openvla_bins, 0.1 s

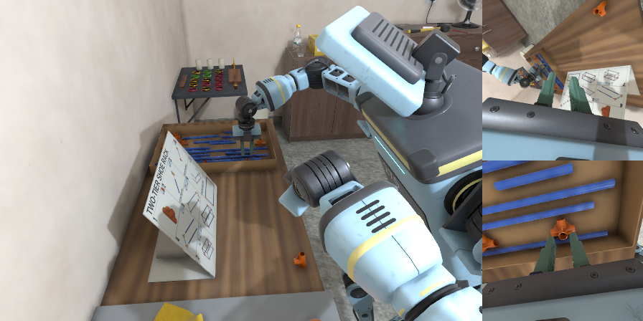R 25 -35 1316, 3 83 55, 100 -7 5, 24. L 124 69 680, 0 20 98, -68 72 -15, 23. Base. Camera 770, -3 -83 -55

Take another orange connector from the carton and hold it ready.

128 131 129 128 129 129 57 128 128 128 128 128 128 54 128 128 128
